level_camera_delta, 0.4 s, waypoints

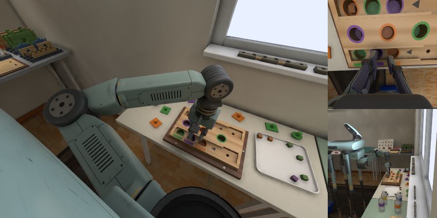R 129 441 278, 0 100 0, 84 1 -55, 25. Base. Camera 514, 0 73 68, 100 0 0

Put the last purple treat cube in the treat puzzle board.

R636498444499519499500 B500500500
